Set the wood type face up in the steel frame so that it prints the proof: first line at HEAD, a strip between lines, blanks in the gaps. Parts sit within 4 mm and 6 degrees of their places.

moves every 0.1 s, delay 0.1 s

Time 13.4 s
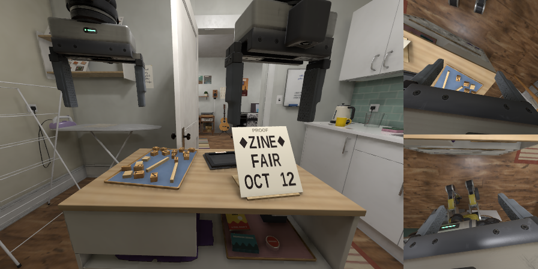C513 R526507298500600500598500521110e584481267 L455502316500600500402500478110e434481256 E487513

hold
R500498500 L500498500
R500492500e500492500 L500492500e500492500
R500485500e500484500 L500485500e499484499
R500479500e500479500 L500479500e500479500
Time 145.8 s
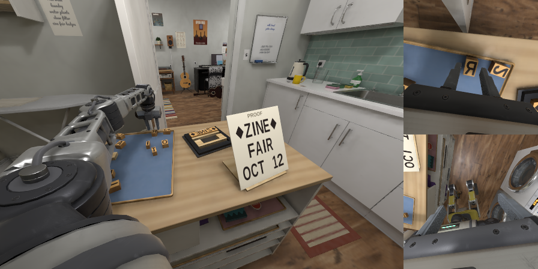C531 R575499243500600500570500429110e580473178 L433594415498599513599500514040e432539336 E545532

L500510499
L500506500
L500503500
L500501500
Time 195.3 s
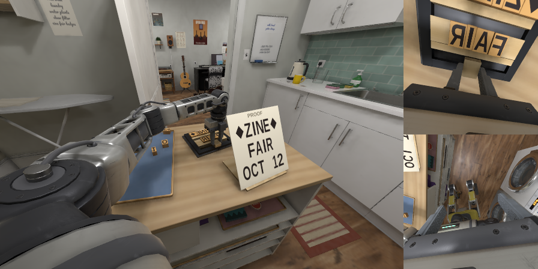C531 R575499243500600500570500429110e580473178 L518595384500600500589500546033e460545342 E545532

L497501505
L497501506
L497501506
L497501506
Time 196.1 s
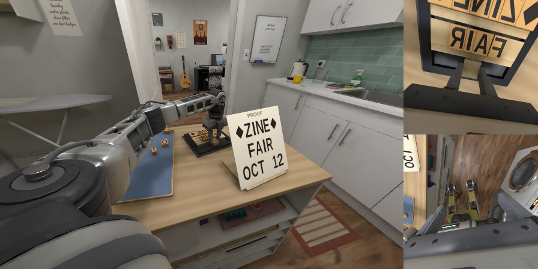C531 R575499243500600500570500429110e580473178 L516595387500600500589500546033e460545342 E545532

L499502503
L500504501
L499505499
L497503498
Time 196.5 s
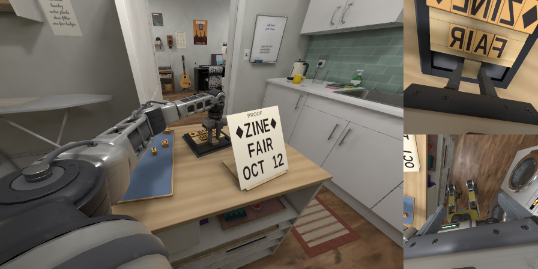C531 R575499243500600500570500429110e580473178 L516596389500600500589500546033e461545342 E545532

L495501497
L495501497
L496502497
L495502497
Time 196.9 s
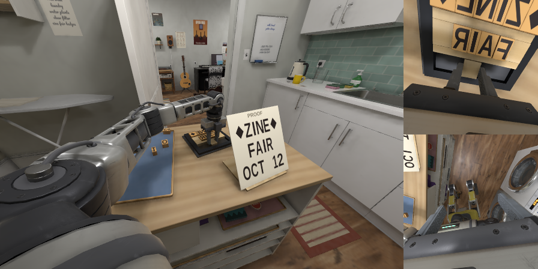C531 R575499243500600500570500429110e580473178 L514597387500600500589500546033e458546341 E545532

L495502497
L496501497
L495501498
L496502498
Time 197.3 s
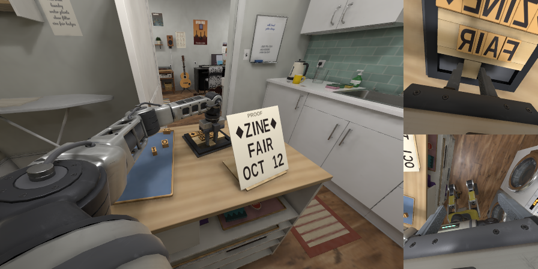C531 R575499243500600500570500429110e580473178 L512598386500600500589500546033e455546341 E545532

L498503499
L499504500
hold
hold
L500501500
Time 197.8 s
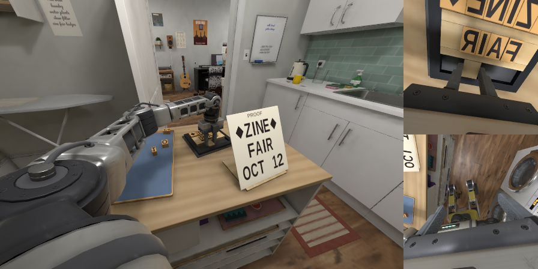C531 R575499243500600500570500429110e580473178 L511598386500600501589500546033e454546341 E545532

hold
hold
hold
L500500500
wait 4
L500500500500500500510
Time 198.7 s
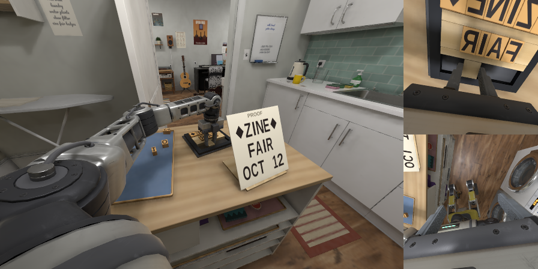C531 R575499243500600500570500429110e580473178 L511598386500600500589500546033e454546341 E545532

L500500500500500500506
hold
hold
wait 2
L500498500
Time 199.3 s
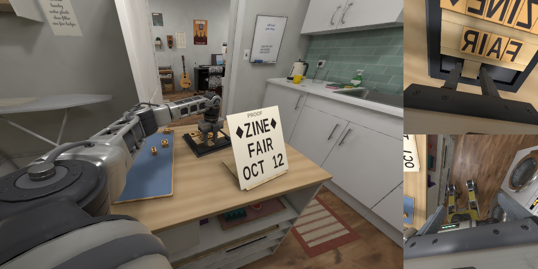C531 R575499243500600500570500429110e580473178 L511598386500600500589500546039e454546341 E545532

L499495500500499500500
L493488498500495500500
L484483496500489500500
L464482493500476500500
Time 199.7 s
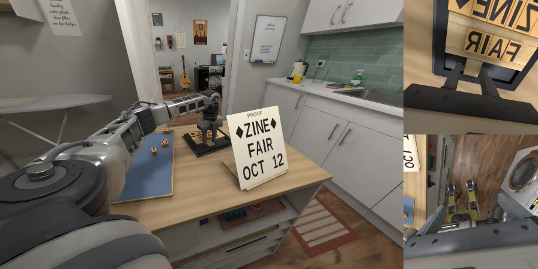C531 R575499243500600500570500429110e580473178 L509594385500600500586500551039e453545341 E545532

L445484490499464500500
L433491487499456500500
L429498486500452500500
L428502486500451500500
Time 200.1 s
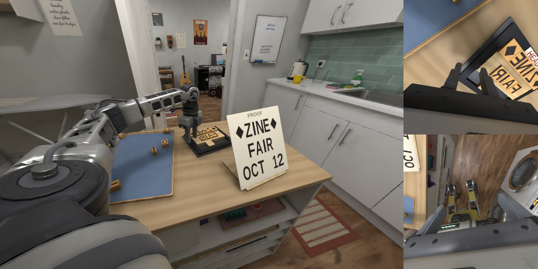C531 R575499243500600500570500429110e580473178 L485589381500600500547500588039e433542336 E545532

L428504485499452500500
L432505486499454500500
L438506487500458500500
L457505491500471500500
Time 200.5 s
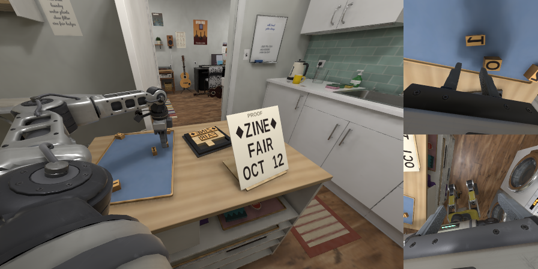C531 R575499243500600500570500429110e580473178 L455591375500600501478500598039e410534321 E545532

L476503495499484500500
L490501499499493500500
hold
hold
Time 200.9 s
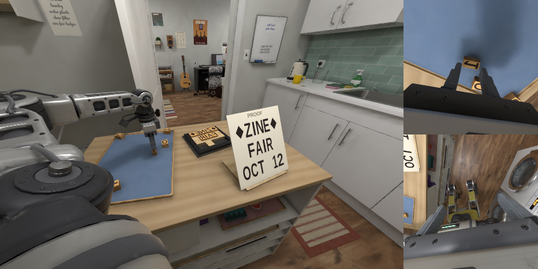C531 R575499243500600500570500429110e580473178 L445592373500600500457500590039e404529314 E545532

hold
L500501500500500501513
L500502500
L500505500
L500508500
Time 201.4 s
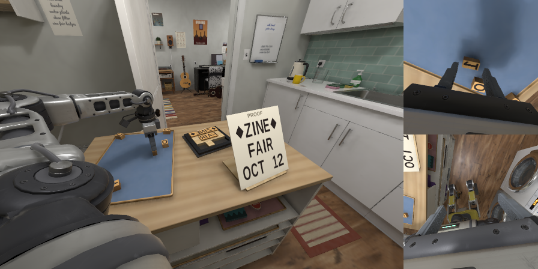C531 R575499243500600500570500429110e580473178 L445592373500600500457500590052e404530314 E545532

L500510500
L500511500
L500509500
L500505499
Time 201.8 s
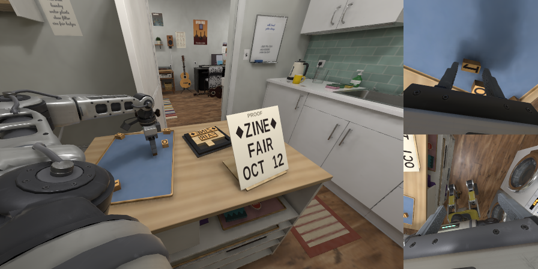C531 R575499243500600500570500429110e580473178 L445596373500600500457500590052e405530314 E545532

L500502500
L500501500
hold
hold
